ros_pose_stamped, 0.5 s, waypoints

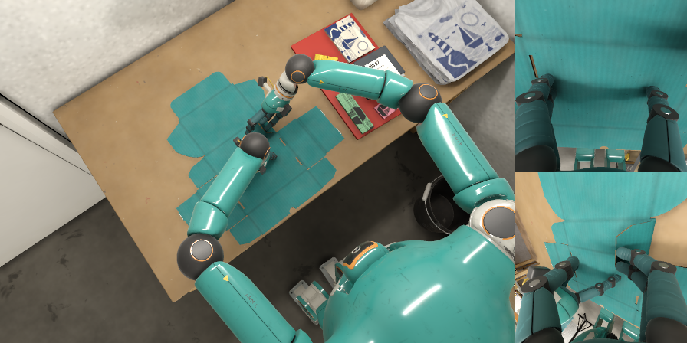R 605 -51 85, 1 53 -85, 0 -85 -53, 53, tips 0 -41 146, 12 30 146, -12 29 146. L 519 31 16, 1 0 -100, 1 -100 0, 126, tips 0 76 145, 12 -74 147, -12 -75 147. Base. Camera 289 199 1112, 20 -15 -97, -61 -79 0
right_pose: {position: {x: 0.6050, y: -0.0508, z: 0.0854}, orientation: {x: -0.961, y: 0.001, z: -0.005, w: 0.276}}
right_gripper: {position: 0.0534}
right_thumb: {thumb_x: 0.0000, thumb_y: -0.0412, thumb_z: 0.1455}
right_index: {index_x: 0.0115, index_y: 0.0296, index_z: 0.1456}
right_middle: {middle_x: -0.0115, middle_y: 0.0288, middle_z: 0.1457}
left_pose: {position: {x: 0.5195, y: 0.0309, z: 0.0160}, orientation: {x: -1.000, y: -0.007, z: -0.003, w: 0.002}}
left_gripper: {position: 0.1261}
left_thumb: {thumb_x: 0.0000, thumb_y: 0.0758, thumb_z: 0.1455}
left_index: {index_x: 0.0115, index_y: -0.0744, index_z: 0.1468}
left_middle: {middle_x: -0.0115, middle_y: -0.0745, middle_z: 0.1466}
base: {forward: 0.0000, left: 0.0000, turn_left: 0.000}

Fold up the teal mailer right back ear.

right_pose: {position: {x: 0.6066, y: -0.0192, z: 0.0454}, orientation: {x: -0.960, y: 0.002, z: -0.005, w: 0.279}}
right_gripper: {position: 0.0659}
right_thumb: {thumb_x: 0.0000, thumb_y: -0.0413, thumb_z: 0.1455}
right_index: {index_x: 0.0115, index_y: 0.0396, index_z: 0.1465}
right_middle: {middle_x: -0.0115, middle_y: 0.0442, middle_z: 0.1474}
left_pose: {position: {x: 0.5191, y: 0.0337, z: 0.0020}, orientation: {x: -1.000, y: 0.000, z: 0.000, w: 0.000}}
left_gripper: {position: 0.1188}
left_thumb: {thumb_x: 0.0000, thumb_y: 0.0738, thumb_z: 0.1455}
left_index: {index_x: 0.0115, index_y: -0.0690, index_z: 0.1490}
left_middle: {middle_x: -0.0115, middle_y: -0.0676, middle_z: 0.1490}
base: {forward: 0.0000, left: -0.0003, turn_left: -0.001}
